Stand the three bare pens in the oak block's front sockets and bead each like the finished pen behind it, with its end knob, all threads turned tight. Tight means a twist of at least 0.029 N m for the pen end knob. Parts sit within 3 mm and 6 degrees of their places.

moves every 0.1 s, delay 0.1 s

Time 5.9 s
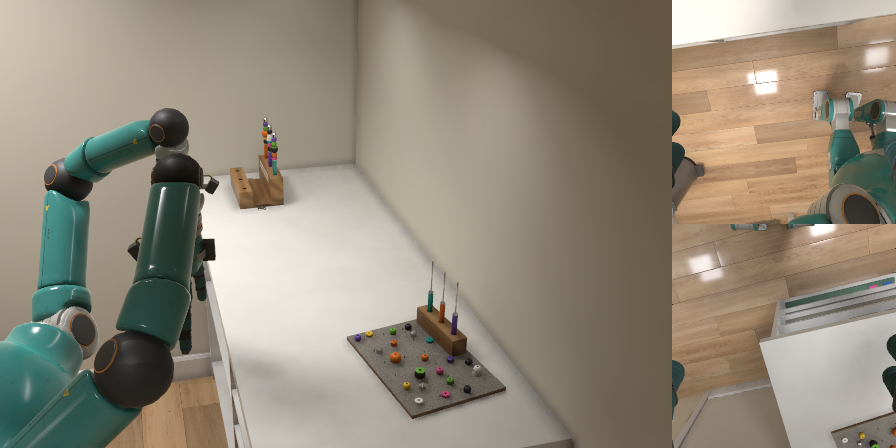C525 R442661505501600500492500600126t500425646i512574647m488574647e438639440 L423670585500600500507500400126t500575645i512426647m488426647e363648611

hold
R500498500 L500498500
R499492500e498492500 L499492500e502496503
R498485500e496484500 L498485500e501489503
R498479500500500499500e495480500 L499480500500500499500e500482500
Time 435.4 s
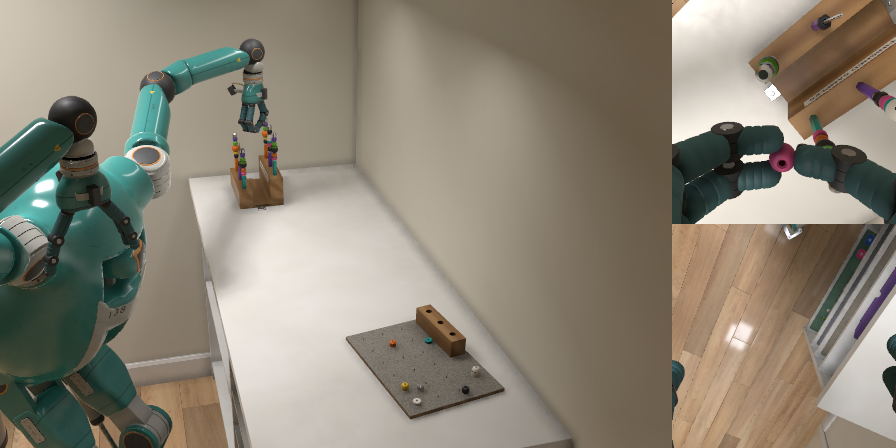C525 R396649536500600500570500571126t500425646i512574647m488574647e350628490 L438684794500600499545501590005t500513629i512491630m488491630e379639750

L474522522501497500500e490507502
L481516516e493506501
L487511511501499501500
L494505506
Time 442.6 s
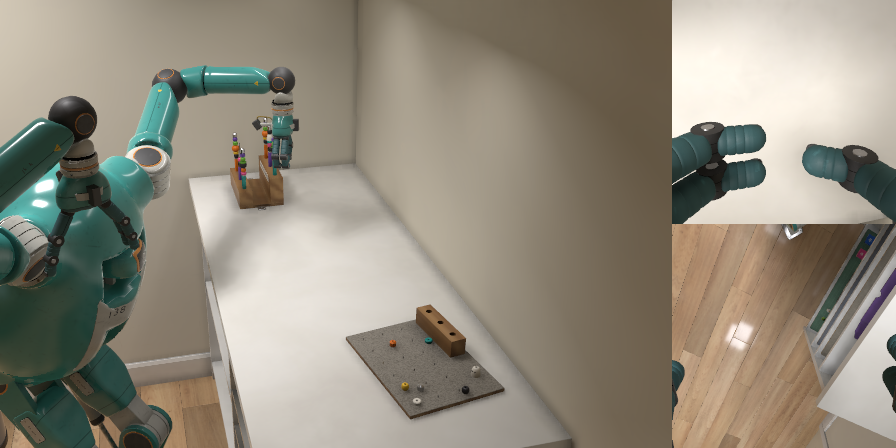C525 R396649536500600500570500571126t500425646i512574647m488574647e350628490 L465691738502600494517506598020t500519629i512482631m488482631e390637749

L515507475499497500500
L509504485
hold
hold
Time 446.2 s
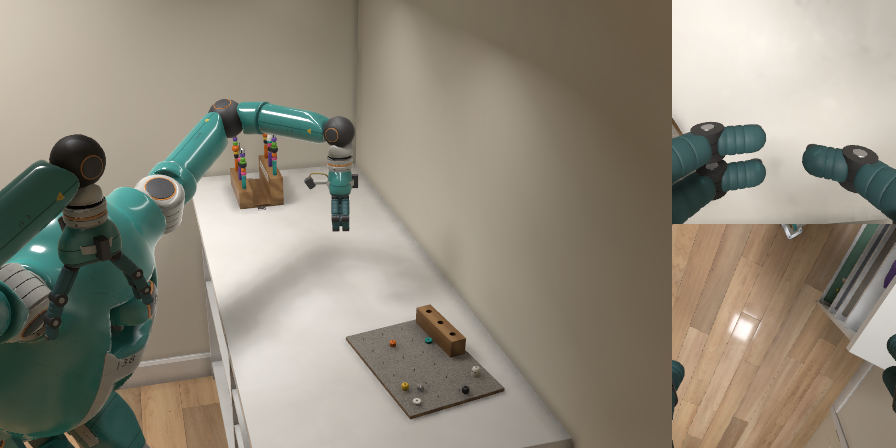C525 R412649490500600500570500571126t500425646i512574647m488574647e366628444 L503701660503599489503510599020t500519629i512482631m488482631e434644699

L530514460498494500500
L530513460498493500500
L530513460498493500500e535513475
L530513459498494499500e535511471
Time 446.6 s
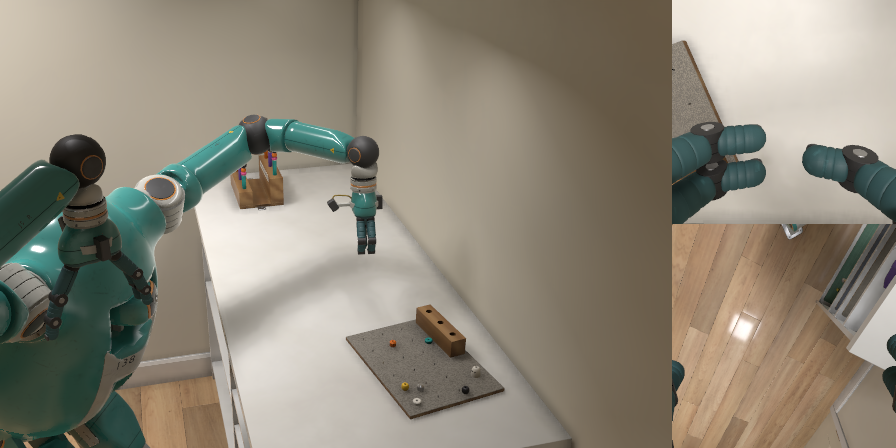C525 R412649490500600500570500571126t500425646i512574647m488574647e366628444 L517707643503599487493513599020t500519629i512482631m488482631e452651691

L529513459498494499500
L529514460498494500500
L529514461498494500500
L530514460498494500500
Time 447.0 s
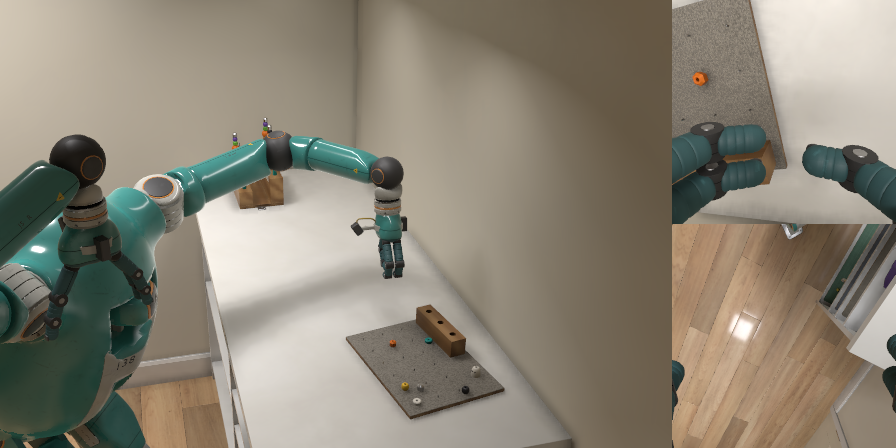C525 R412649490500600500570500571126t500425646i512574647m488574647e366628444 L530712625505599485484516597020t500519629i512482631m488482631e467657678

L530513460498493500500
L528514461498494500500
L524519467498495500500
L518524475499496500500
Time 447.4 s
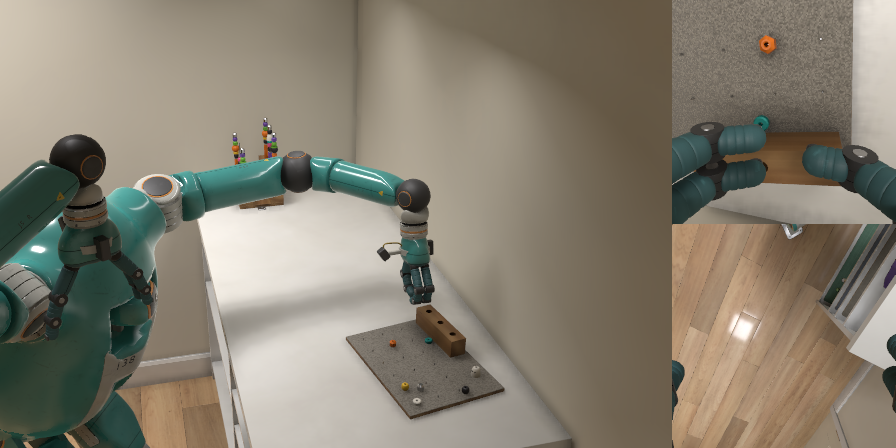C525 R412649490500600500570500571126t500425646i512574647m488574647e366628444 L543718607505598482475519595020t500519629i512482631m488482631e478663659

L510524486
L504519495
L501510500
hold
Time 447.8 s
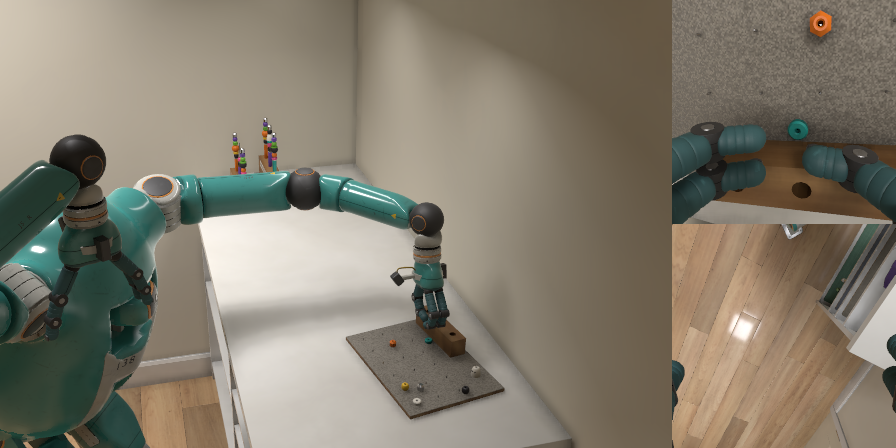C525 R412649490500600500570500571126t500425646i512574647m488574647e366628444 L549728600506598482471519594020t500519629i512482631m488482631e481668650

hold
L498503500499499500500
L496508501
L497512501
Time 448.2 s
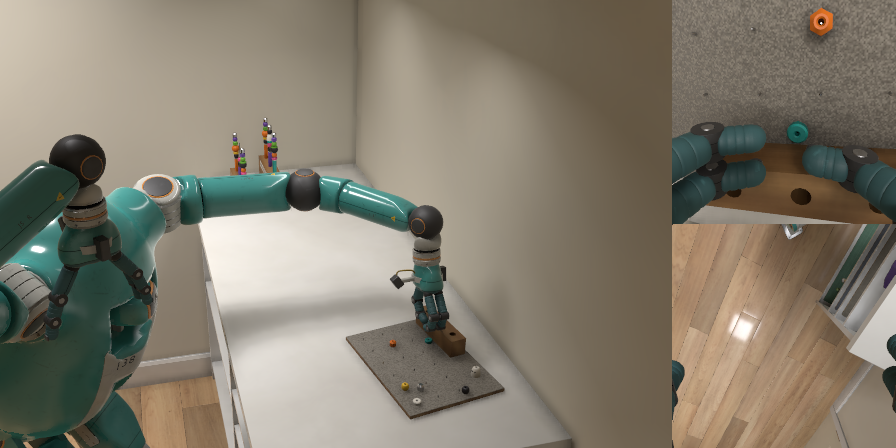C525 R412649490500600500570500571126t500425646i512574647m488574647e366628444 L548729600506598481471520594020t500519629i512482631m488482631e481669650

L499514500
L500518500
L500519501
L501515500
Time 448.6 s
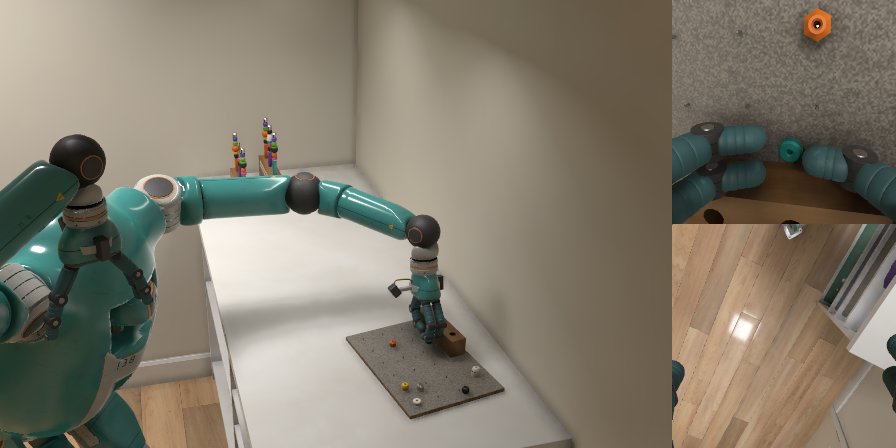C525 R412649490500600500570500571126t500425646i512574647m488574647e366628444 L548735600506598481471520593020t500519629i512482631m488482631e481672651

L502510501
hold
Lt500496501i500504500m500504500
L502505500t500496501i500505500m500505500
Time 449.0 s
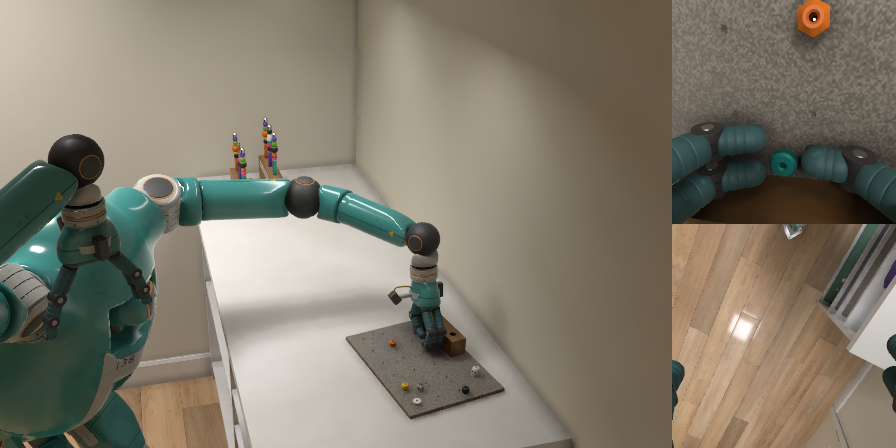C525 R411649490500600500570500571126t500425646i512574647m488574647e366628444 L548739601506598481470520593020t500519628i512482631m488482631e481674650

Lt500496501i500505500m500505500
Lt500496501i500505500m500505500
Li500505500m500505500
Li500505500m500505500
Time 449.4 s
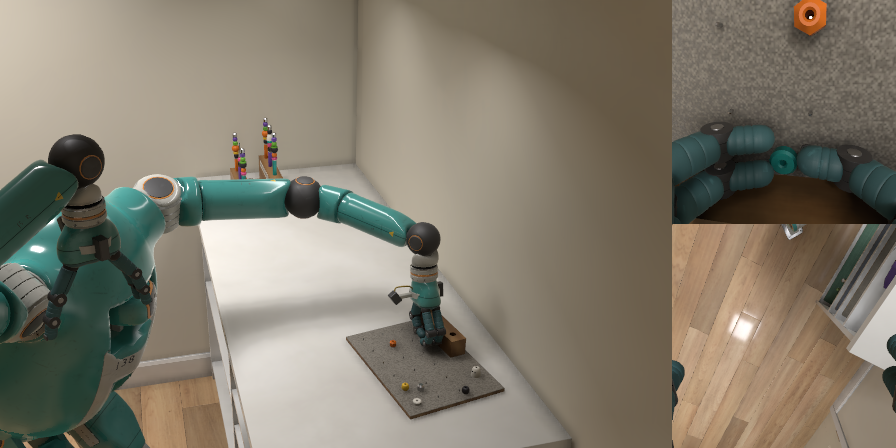C525 R412649490500600500570500571126t500425646i512574647m488574647e366628444 L548739601506598482470519593012t500516629i512487631m488487631e481674650

Lt500501501i500505500m500500499
Li500505500m500500499
Lt500499500i500500499m500502499
Lt500497500i500500499m500504499
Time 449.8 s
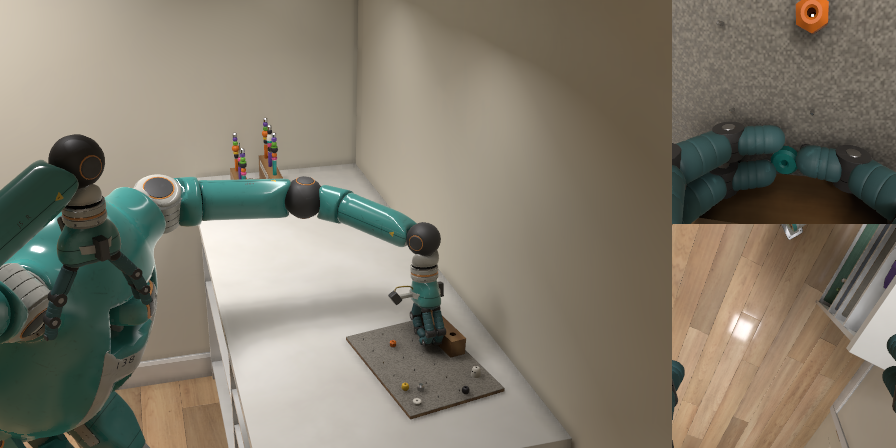C525 R412649490500600500570500571126t500425646i512574647m488574647e366628444 L548739601506598481470520593008t500516629i512493631m488488631e481674650

Li500500499
Lt500497499
Lm500504498
hold
Lt500497500
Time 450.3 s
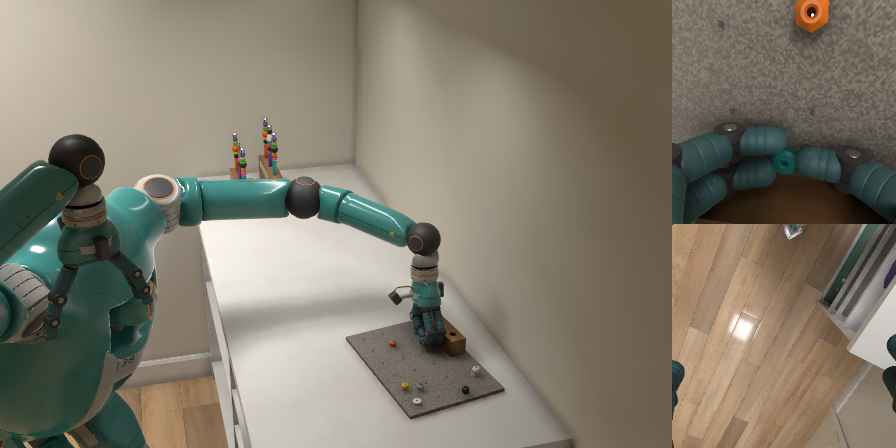C525 R412649490500600500570500571126t500425646i512574647m488574647e366628444 L548739601506598481470520593008t500516628i512493630m488488631e481674650

hold
L500501499
L499497498
L499493498
L499487499
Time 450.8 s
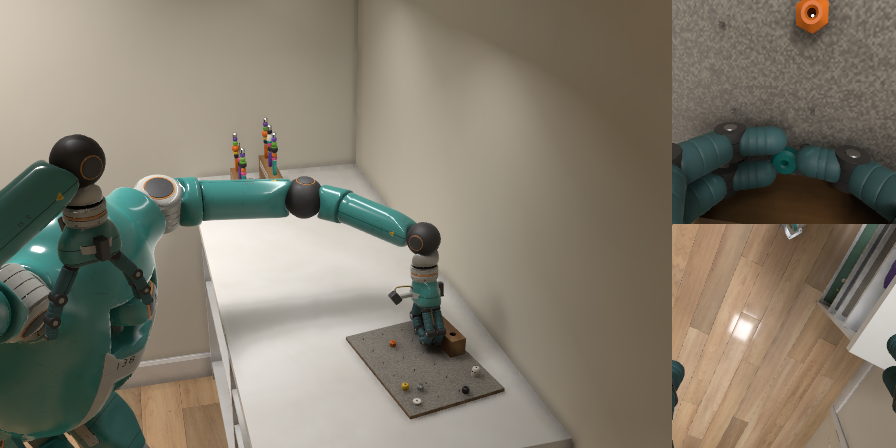C525 R412649490500600500570500571126t500425646i512574647m488574647e366628444 L548738601506598481471520593007t500515629i512493630m488488631e481673650

L499479500
L498471501
L495463508500501500500
L490459518500502500500t500496498i500501499m500505498
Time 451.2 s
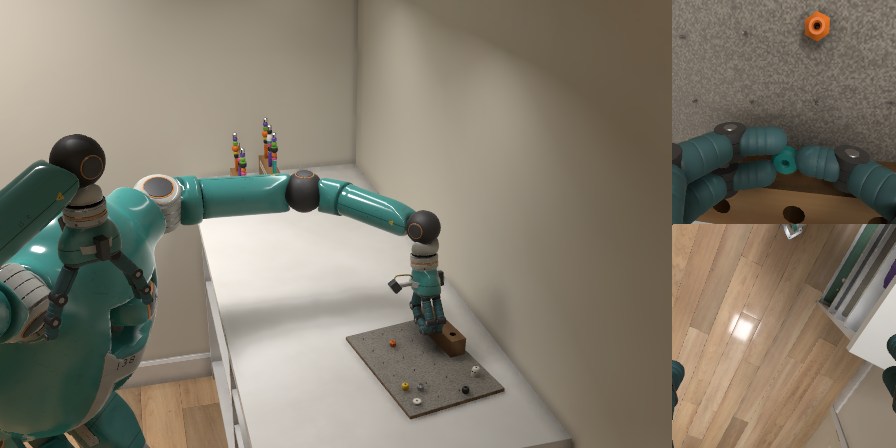C525 R412649490500600500570500571126t500425646i512574647m488574647e366628444 L547730600506598481471520593007t500515630i512493630m488488631e481669652

L482469532500504500500
L475482543500505500500
L472489548500505501500
L472489548500505501500
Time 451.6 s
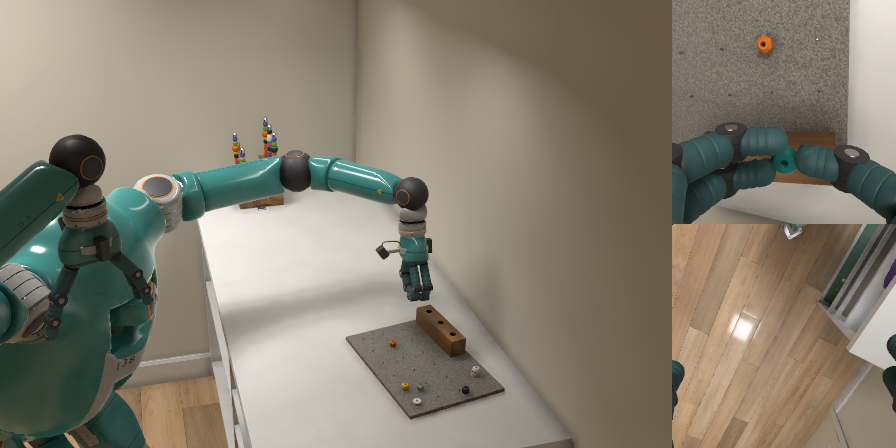C525 R412649490500600500570500571126t500425646i512574647m488574647e366628444 L540717613506598481475520595007t500515629i512494629m488488631e474662666

L472490547501505500500e469485540
L472490547501505500500e466482536
L471490548500505501500
L472490547500505501500
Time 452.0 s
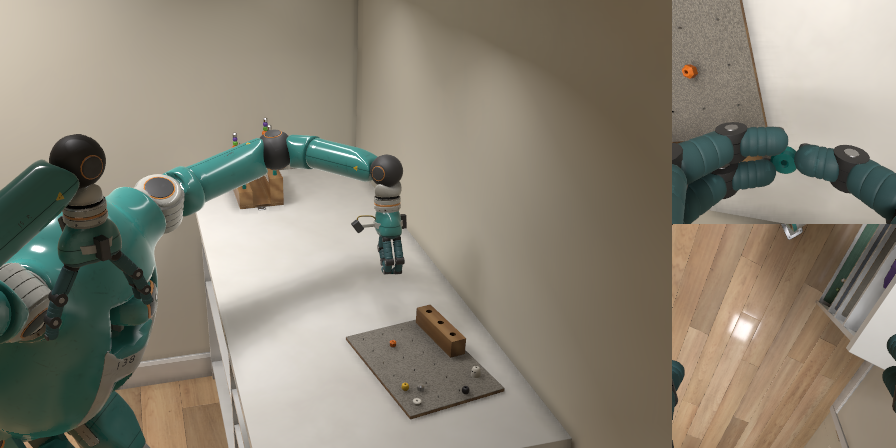C525 R412649490500600500570500571126t500425646i512574647m488574647e366628444 L527712634504598481482519597007t500515629i512494629m488488631e461655684

L472489547500505500500
L472489547500505500500
L472490548500505501500
L472490547501505501500
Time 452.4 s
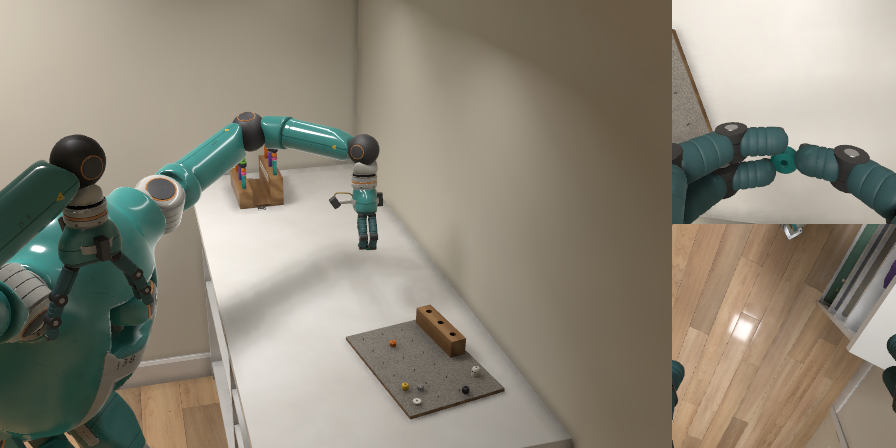C525 R412649490500600500570500571126t500425646i512574647m488574647e366628444 L514707655503598481489520597007t500515629i512494629m488488631e444648696

L474490544501504500500
L477491539500504500500
L482494530500503501500
L488496521500502501500
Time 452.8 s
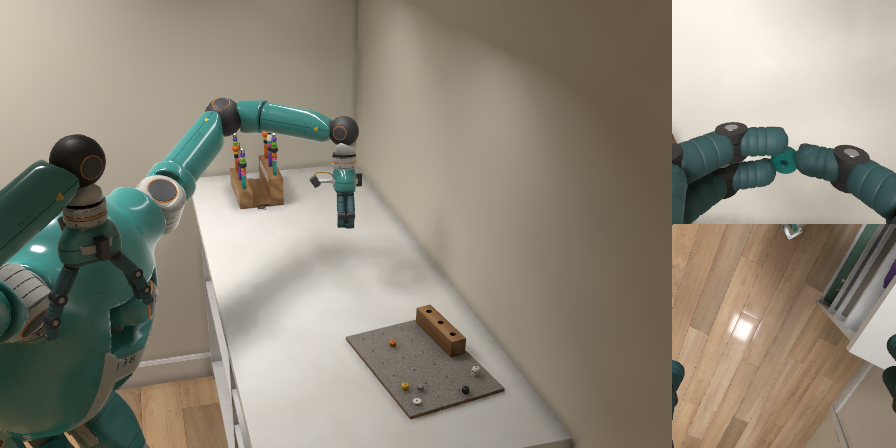C525 R412649490500600500570500571126t500425646i512574647m488574647e366628444 L503703674501598481496519598007t500515629i512494629m488488631e429641700

L494498510
hold
hold
hold
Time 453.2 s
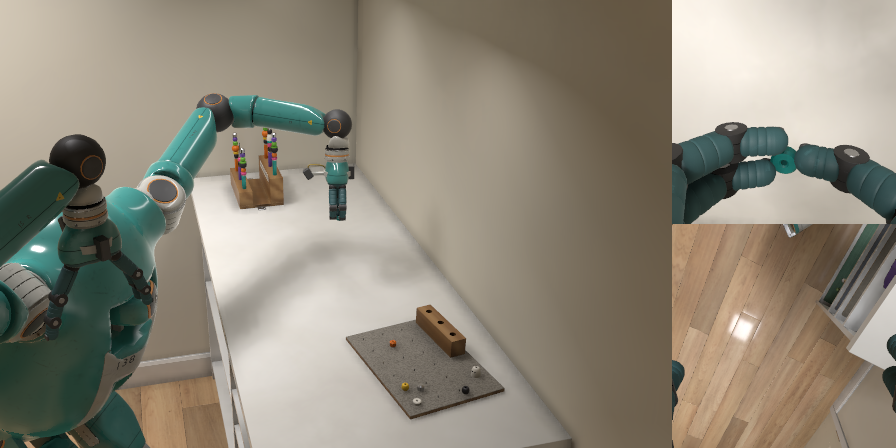C525 R412649490500600500570500571126t500425646i512574647m488574647e366628444 L499702680500598481497519598007t500515629i512494629m488488631e425640701

B499502500
B495506500
B491512500
B486518500
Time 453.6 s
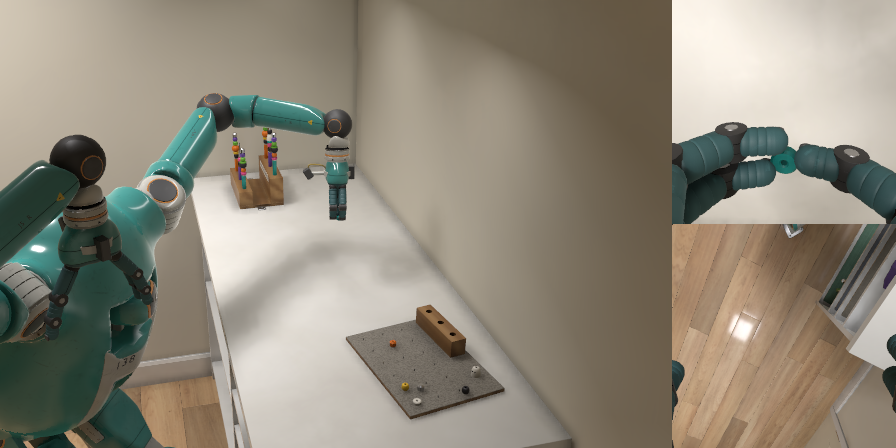C525 R412649491500600500570500571126t500425646i512574647m488574647e366628446 L499702680500598481497519598007t500515629i512494629m488488631e425640702

B481523500
L500501502 B478527499
B476531499
B474534500
